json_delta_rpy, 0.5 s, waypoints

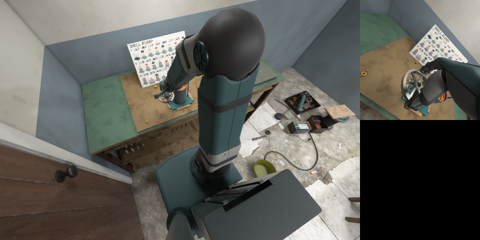R 499 9 198, 0 0 -100, 100 -2 0, 86, tips 15 -3 124, 22 97 125, 4 98 125. Base. Head -24 60. Camera 1 145 797, 46 -21 -86, -41 -91 0

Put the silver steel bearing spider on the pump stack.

{"arm": {"position": {"x": 52.5, "y": -93.4, "z": 39.8}, "rotation": {"roll": -0.3, "pitch": 0.1, "yaw": -10.7}, "grip": 0.74, "thumb": {"thumb_x": -0.2, "thumb_y": 13.3, "thumb_z": 1.0}, "index": {"index_x": -0.4, "index_y": -8.0, "index_z": 1.0}, "middle": {"middle_x": 0.0, "middle_y": -3.2, "middle_z": 0.1}}, "base": {"forward": 0.1, "left": 0.0, "turn_left": 0.0}}
